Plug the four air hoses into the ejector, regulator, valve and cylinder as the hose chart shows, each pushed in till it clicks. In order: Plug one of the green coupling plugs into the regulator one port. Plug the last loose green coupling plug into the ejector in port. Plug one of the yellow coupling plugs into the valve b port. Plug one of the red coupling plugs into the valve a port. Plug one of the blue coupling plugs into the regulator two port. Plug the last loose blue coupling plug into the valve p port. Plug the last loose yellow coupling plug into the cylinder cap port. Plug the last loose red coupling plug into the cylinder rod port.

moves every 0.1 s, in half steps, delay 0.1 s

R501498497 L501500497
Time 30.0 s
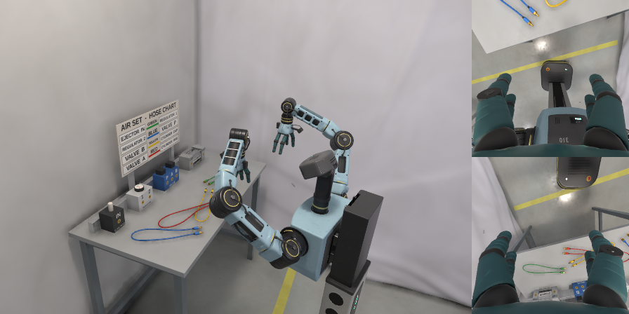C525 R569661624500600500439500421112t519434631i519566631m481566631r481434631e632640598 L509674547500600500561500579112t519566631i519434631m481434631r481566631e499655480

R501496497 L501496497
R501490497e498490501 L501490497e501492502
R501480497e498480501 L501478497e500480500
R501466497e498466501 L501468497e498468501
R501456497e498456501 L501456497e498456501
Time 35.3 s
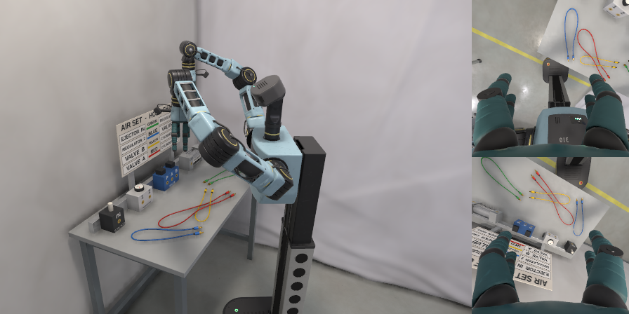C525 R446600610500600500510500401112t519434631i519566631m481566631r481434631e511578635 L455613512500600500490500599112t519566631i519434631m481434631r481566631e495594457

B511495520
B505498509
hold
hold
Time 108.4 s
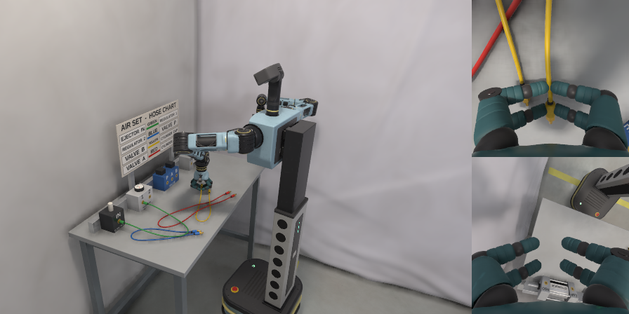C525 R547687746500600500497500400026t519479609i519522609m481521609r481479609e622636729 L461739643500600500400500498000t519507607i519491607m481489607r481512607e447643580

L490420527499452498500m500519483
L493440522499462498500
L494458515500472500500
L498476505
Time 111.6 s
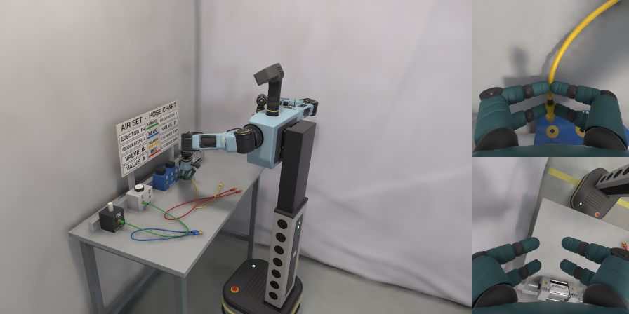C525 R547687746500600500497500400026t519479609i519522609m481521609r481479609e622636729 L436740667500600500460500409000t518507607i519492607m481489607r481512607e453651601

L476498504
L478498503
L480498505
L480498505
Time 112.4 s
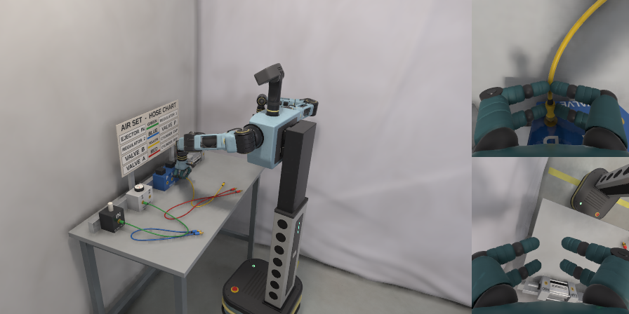C525 R547687746500600500497500400026t519479609i519522609m481521609r481479609e622636729 L430739670500600500459500409000t518507607i519492607m481489607r481512607e455653605

hold
hold
L490500501
L484500503
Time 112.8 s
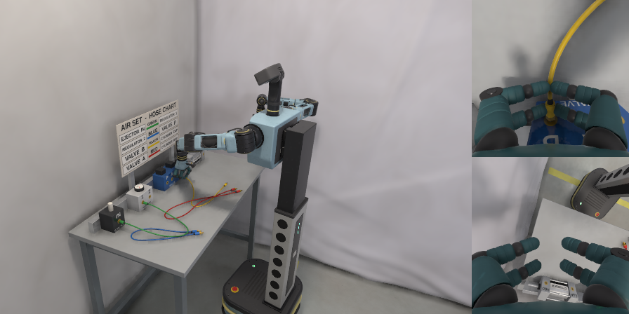C525 R547687746500600500497500400026t519479609i519522609m481521609r481479609e621636729 L430739670500600500459500409000t518507607i519492607m481489607r481512607e455653605

L480500505
L480498505
L482500504
L484498503
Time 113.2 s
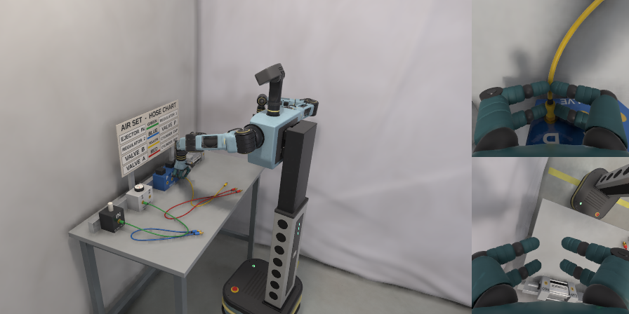C525 R547687746500600500497500400026t519479609i519522609m481521609r481479609e621636730 L428740670500600500459500409000t518507607i519492607m481489607r481512607e457654607

hold
L484500501
hold
hold
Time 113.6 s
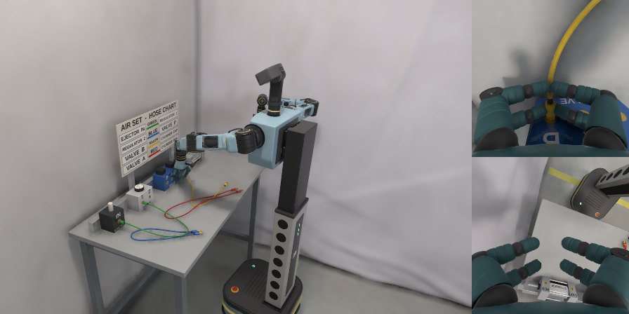C525 R548686746500600500497500400026t519479609i519522609m481521609r481479609e621636730 L428740670500600500459500409000t518507607i519492607m481489607r481512607e457654607

L491500499
L497500497
L502500495
L504500494
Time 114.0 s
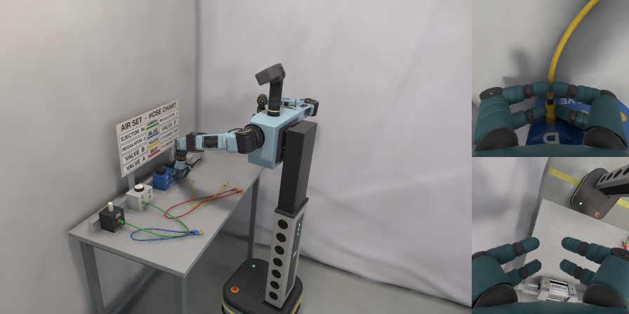C525 R547687746500600500497500400026t519479609i519522609m481521609r481479609e621636730 L428740670499600500459500409000t518507607i519492607m481489607r481512607e456653606

hold
hold
hold
hold
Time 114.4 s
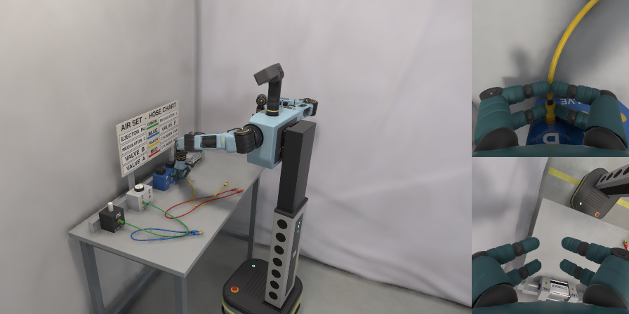C525 R547687747500600500497500400026t519479609i519522609m481521609r481479609e621636729 L429740670499600500459500409000t518507607i519492607m481489607r481512607e456653605

hold
hold
Lt500488490i500518483m500518484r500482484
L501498496t500495495i500510491m500511491r500488491
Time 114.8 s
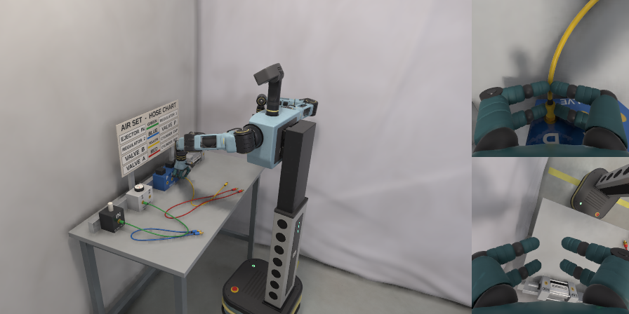C525 R547687747500600500497500400026t519479609i519522609m481521609r481479609e622636729 L429740670500600500459500409000t518507607i519492607m481489607r481512607e456653605

L499498496t500507500i500496499m500498499r500501499
L499494496t500514502i500488502m500491502r500509502
L501480497t500515502i500486502m500490502r500510502
L505464496t500510502m500490502r500510502
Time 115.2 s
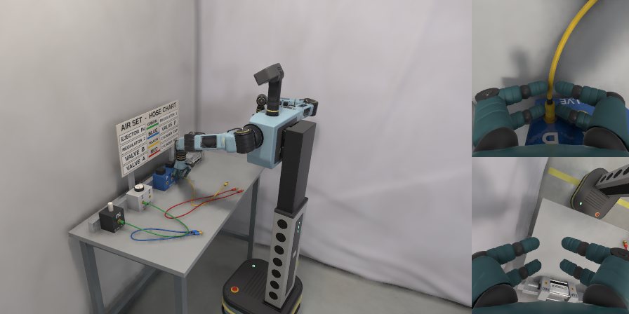C525 R547687746500600500497500400026t519479609i519522609m481521609r481479609e622636729 L429739670500600500459500409014t518516608i519486607m481484607r481515608e456653605

L518444492500502500500t500503501i500495501m500495501r500504501
L531430485500506500500m500499501e476446466
L555424477500514500500
L574424468500522500500
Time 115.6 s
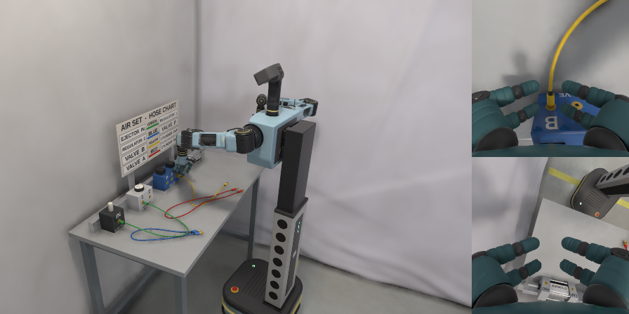C525 R547687746500600500497500400026t519479609i519522609m481521609r481479609e622636729 L433728668499600500457500410027t518521609i519479609m481478609r481522609e451644599

L593430464499538498500
L607438459499556498500
L619452457499580498500
L626466455497600499500
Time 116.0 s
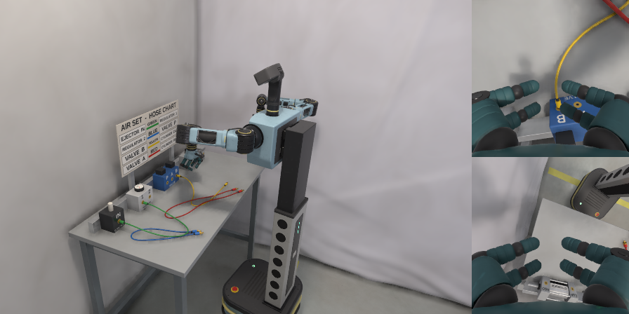C525 R547687746500600500497500400026t519479609i519522609m481521609r481479609e622636729 L447719664499600501438500422027t518521609i519479609m481479609r481521609e449637592

L627480457497614497500
L623490458497622497500
L619496459497624497500e501486504
L620500461497626499500
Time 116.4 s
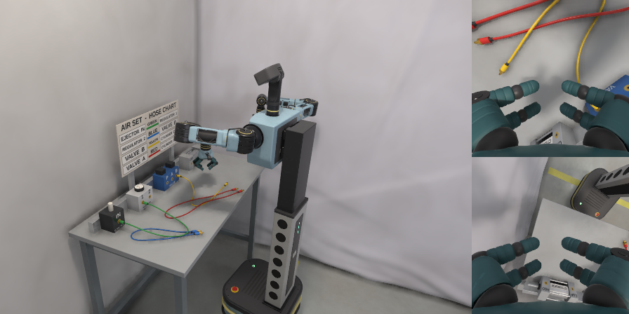C525 R547687746500600500497500400026t519479609i519522609m481521609r481479609e621636729 L468715657499600500403499475027t518521609i519479609m481479609r481521609e448633588

L622506460499626498500
L622514460499622498500
L615526460499608498500
L604540464499590498500
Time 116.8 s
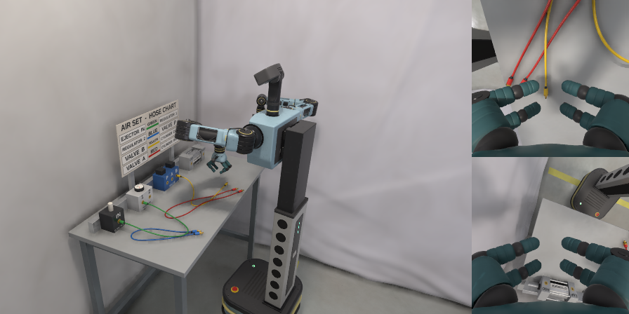C525 R547687746500600500497500400026t519479609i519522609m481521609r481479609e621636729 L490717650499600501415499552027t518521609i519479609m481479609r481521609e449633593

L587552470499566498500e516524554
Re498498501 L572558475499544498500e518530551
L558560478500528500500
L549558481500520500500
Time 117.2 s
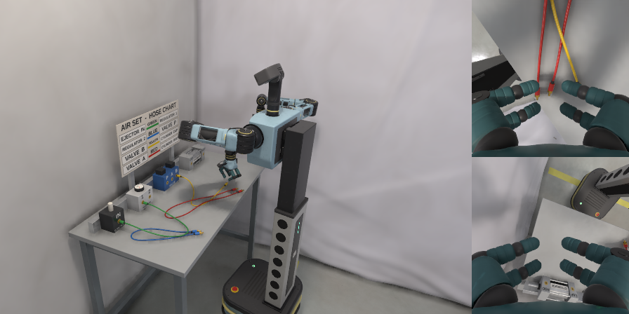C525 R547687747500600500497500400026t519479609i519522609m481521609r481479609e621636729 L503727646500600500435500576027t518521609i519479609m481479609r481521609e452638601

L537548485500514500500
L526536489
L514520493502504499500
hold
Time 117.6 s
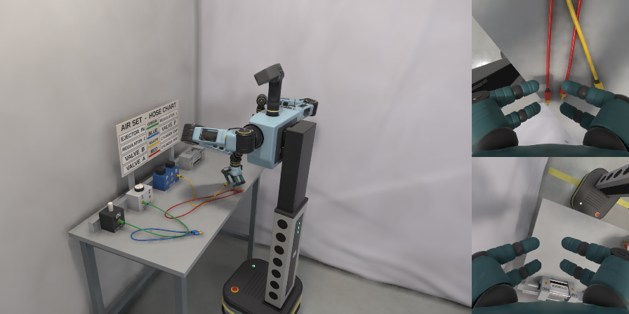C525 R547687746500600500497500400026t519479609i519522609m481521609r481479609e621636729 L508734644500600500440500580027t518521609i519479609m481479609r481521609e454643605

hold
hold
L509514501
L518530504500498500500
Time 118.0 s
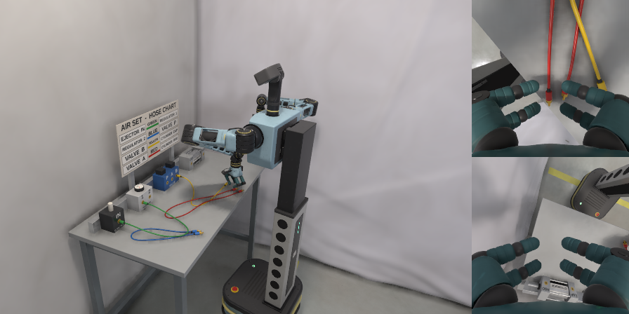C525 R547687746500600500497500400026t519479609i519522609m481521609r481479609e621636729 L509735644500600500440500580027t518521609i519479609m481479609r481521609e454643606

L523546507
L525554506500498500500
L521554506500498500500
L514548504
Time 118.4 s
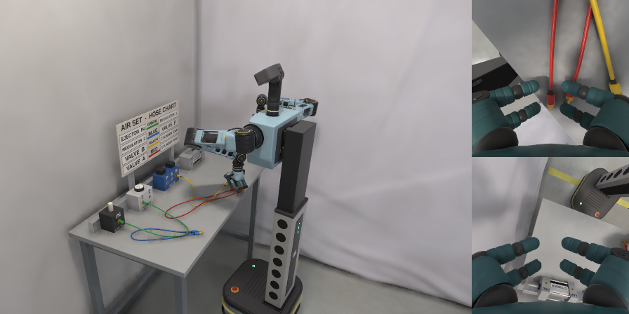C525 R547687747500600500497500400026t519479609i519522609m481521609r481479609e621636729 L513743646500600500440500580027t518521609i519479609m481479609r481521609e457650610

L506542500
L501534497
hold
L499510498
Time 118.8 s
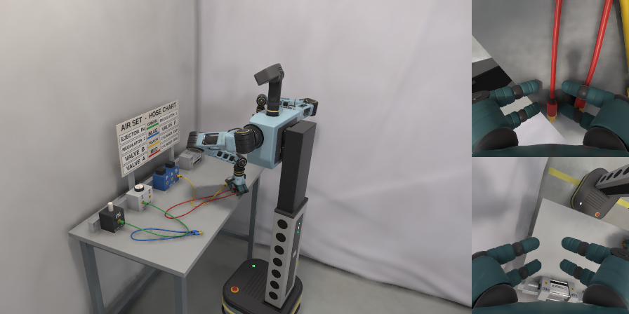C525 R547687746500600500497500400026t519479609i519522609m481521609r481479609e621636729 L514748646500600500439500580027t518521609i519479609m481479609r481520608e459654610

hold
Lr500501502
Li500500501
Lr500501503
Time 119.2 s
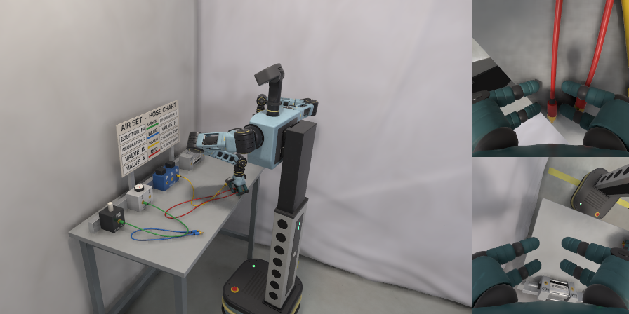C525 R547687746500600500497500400026t519479609i519522609m481521609r481479609e621636730 L514749646500600501440499580026t518521609i519479608m481479609r481520608e459654610

Lt500498501i500502501m500502501r500500503
L499510498t500495501i500504501m500504501r500497502
L499512496t500495500i500504500m500505500r500496501
L499514496t500495500i500505500m500505500r500496501
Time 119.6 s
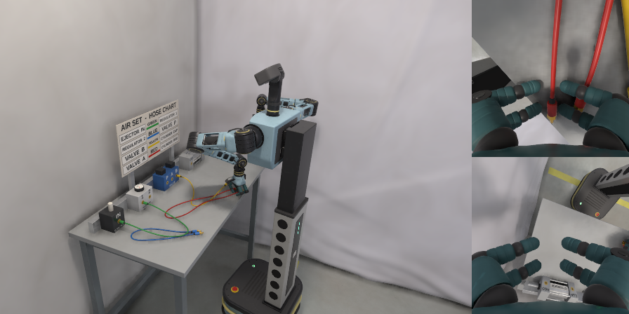C525 R547687746500600500497500400026t519479609i519522609m481521609r481479609e621636730 L514749646500600501440499580019t518517609i519482608m481482609r481517608e459654610

L497514497t500495501i500504501m500504501r500496502
L497514497t500496501i500504501m500504501r500497502
Lt500496501i500504501m500504501r500497501
Lt500496501i500503501m500498501r500502501
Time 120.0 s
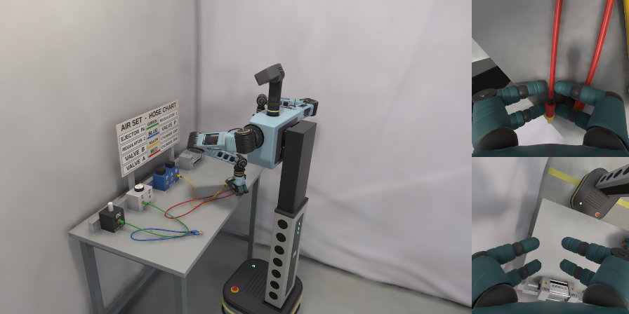C525 R547687746500600500497500400026t519479609i519522609m481521609r481479609e621636730 L514749646500600501440499580008t518511608i519487608m481487608r481513608e459654610

Lt500496501i500503501
Lt500496502i500503502
Lt500497502i500503502m500498502
Lt500502502i500501502
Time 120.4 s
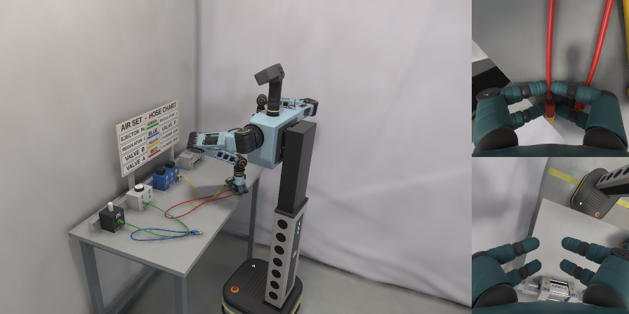C525 R547687746500600500497500400026t519479609i519522609m481521609r481479609e621636730 L514749647499600501440499580002t518507608i519489608m481485607r481514608e459654611

Lt500498498i500505497m500506497r500494497
Lt501492493i500513489m500514490r500485490
Lt501487489i500519482m500520483r500480483
Li500519483r500481484
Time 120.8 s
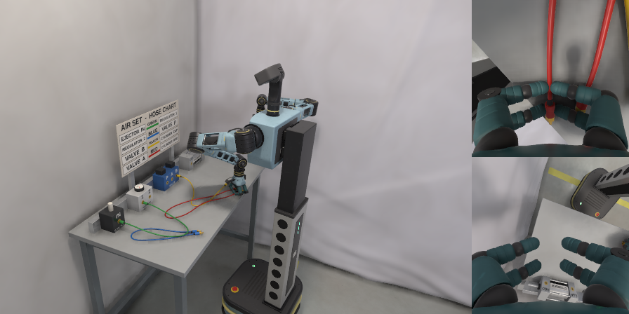C525 R547687746500600500497500400026t519479609i519522609m481521609r481479609e621636730 L514749646500600500439500580000t519507606i519491606m481488606r481512606e459655611

hold
hold
L499494496e499490503
L499478496e494478502
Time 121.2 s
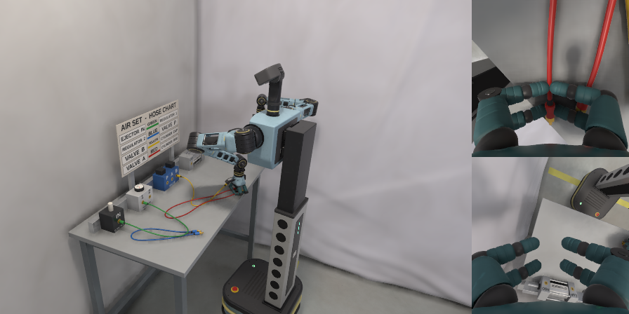C525 R547687746500600500497500400026t519479609i519522609m481521609r481479609e621636730 L514749646500600500439500580000t519507606i519491606m481488606r481511606e459655611

L497448497
L493422498500494500500
L476408498500478500500
L453406499500458500500
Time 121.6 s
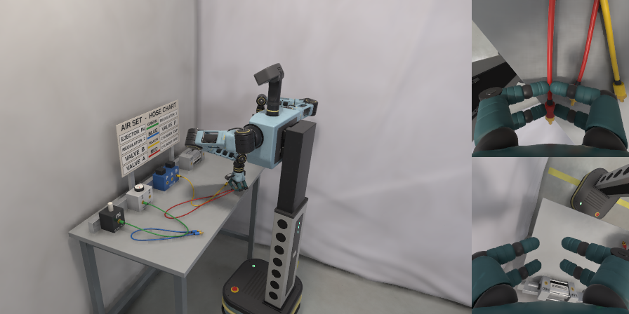C525 R547687746500600500497500400026t519479609i519522609m481521609r481479609e621636729 L512739646500600500436500577000t519507606i519491607m481488606r481511606e456648609

L429410501500440500500t500488490
L416418501500432500500
L416428501500432500500e472452431
L428438499499440498500t500488490
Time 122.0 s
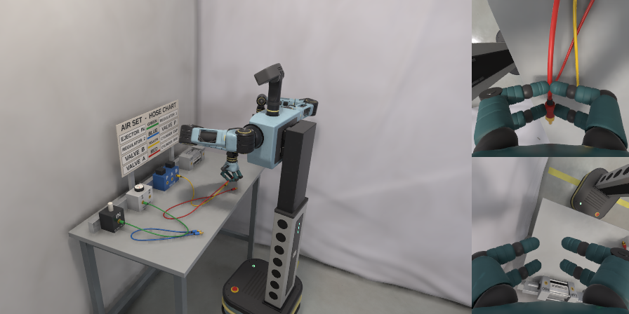C525 R547687746500600500497500400026t519479609i519522609m481521609r481479609e621636729 L499725647500600500413500550000t519506606i519492606m481488606r481511606e450639597

L445452500500454500500
L461466498500468500500
L478482497498482501500
hold
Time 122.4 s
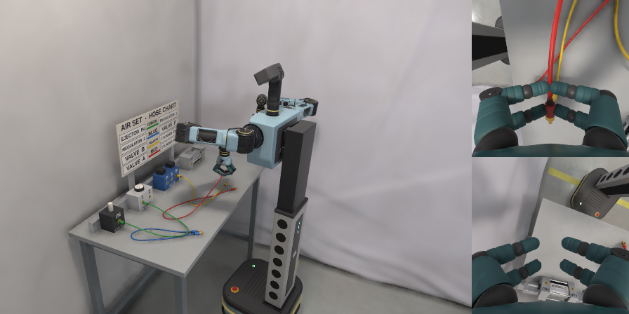C525 R547687746500600500497500400026t519479609i519522609m481521609r481479609e621636729 L492718647500600500404500530000t519506606i519492606m481488606r481511606e448635590

L497498499500496500500
hold
hold
hold
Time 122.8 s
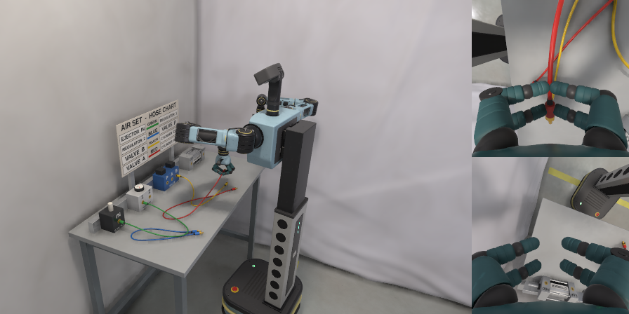C525 R547687746500600500497500400026t519479609i519522609m481521609r481479609e621636729 L491718647500600500404500528000t519506606i519492606m481488606r481511606e448635590

L482502498500484500500
L464504500499466498500
L435508501499438498500
L416512501501418497500
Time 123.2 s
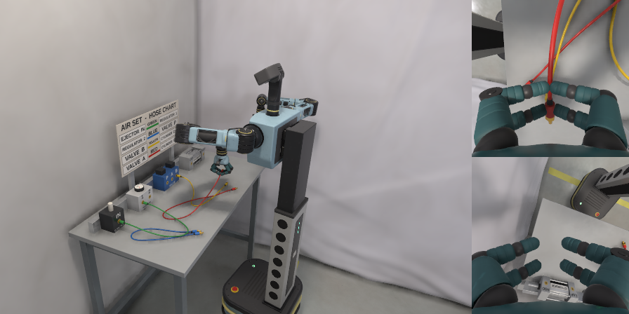C525 R547687746500600500497500400026t519479609i519522609m481521609r481479609e621636729 L486719648501600500401501512000t519506606i519492606m481488606r481511606e448636587

L401516500501404497500
L396516500501398497500e496510459
L392516501501396497500e498510463
L393518503502398499500e499510473
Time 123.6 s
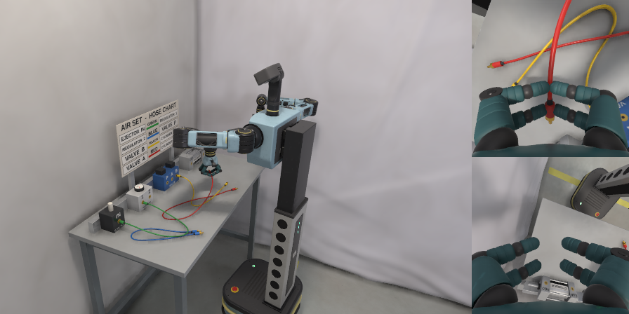C525 R547687746500600500497500400026t519479609i519522609m481521609r481479609e621636729 L469721648503600501410503456000t519506606i519492606m481488606r481511606e447638579

L392526505502402499500e500516481
L393534507504410499500e501524491
L402544510504426499500i500518483m500518484e502528506
L412554515504446501500
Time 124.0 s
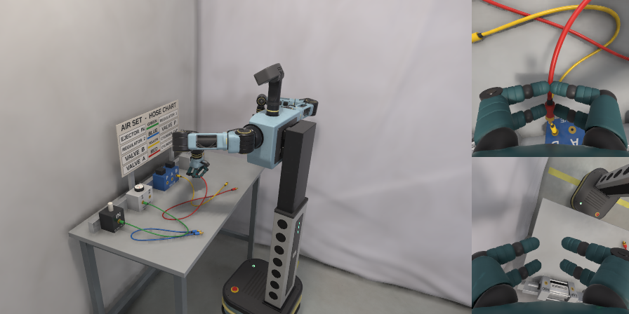C525 R547687746500600500497500400026t519479609i519522609m481521609r481479609e622636729 L451727650503600504446505416000t519506606i519492606m481488606r481511606e447641577

L426560519504466501500
L435560520504480501500
L443548519504488501500
L447534518
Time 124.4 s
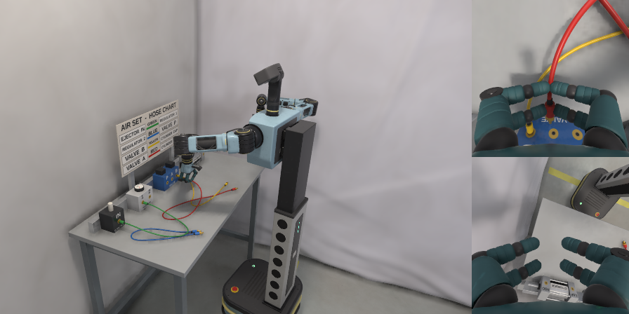C525 R547687746500600500497500400026t519479609i519522609m481521609r481479609e622636729 L440736653503600506460506408000t519506606i519492606m481488606r481511606e448646581

L455520516504498501500
L465512514
L477506508
L491502503
